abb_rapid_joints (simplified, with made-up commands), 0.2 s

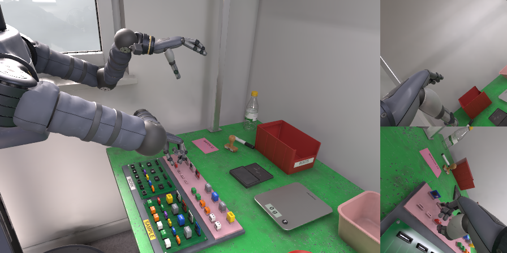R joints 61 5 -97 79 21 -93 78, 541 -18 800, 1 -41 -91, 100 -5 3, 14, tips 14 32 125, 24 61 125, 7 62 125, -10 40 66, -22 39 59. L joints 60 13 -50 117 4 -83 47, 587 -26 1191, 64 -18 -74, -72 20 -67, 96, tips 15 12 123, 21 -106 124, 4 -106 125, -13 -107 122, -28 -104 102. Torso joints 725. Base. Camera 164 -823 1421, 42 78 -46, 89 -46 3
T_ROB_R: MoveAbsJ [61.4,5.2,-97.4,79.0,21.3,-93.3,78.2], v10, fine, tool0;
T_ROB_R: g_MoveTo 14.4;
T_ROB_R: Set_thumb [14.4,32.0,124.6];
T_ROB_R: Set_index [23.9,61.2,125.3];
T_ROB_R: Set_middle [6.7,61.6,124.9];
T_ROB_R: Set_ring [-9.8,40.2,65.7];
T_ROB_R: Set_little [-21.5,39.3,59.3];
T_ROB_L: MoveAbsJ [59.8,13.2,-49.8,116.7,3.8,-82.6,47.1], v10, fine, tool0;
T_ROB_L: g_MoveTo 96.0;
T_ROB_L: Set_thumb [15.0,12.0,123.1];
T_ROB_L: Set_index [21.1,-105.7,124.2];
T_ROB_L: Set_middle [4.0,-106.2,125.3];
T_ROB_L: Set_ring [-12.6,-106.9,121.5];
T_ROB_L: Set_little [-28.2,-104.4,102.2];
Set_torso [724.8];
Set_base [0.0,0.0,0.0];

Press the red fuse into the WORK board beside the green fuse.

T_ROB_R: MoveAbsJ [60.6,4.8,-97.7,77.9,20.4,-92.4,78.6], v40, fine, tool0;
T_ROB_R: g_MoveTo 14.3;
T_ROB_R: Set_thumb [14.1,32.9,123.8];
T_ROB_R: Set_middle [6.6,61.5,124.9];
T_ROB_R: Set_ring [-9.8,40.3,65.9];
T_ROB_R: Set_little [-21.4,39.3,59.0];
T_ROB_L: MoveAbsJ [59.7,13.2,-49.8,116.7,3.8,-82.5,47.1], v10, fine, tool0;
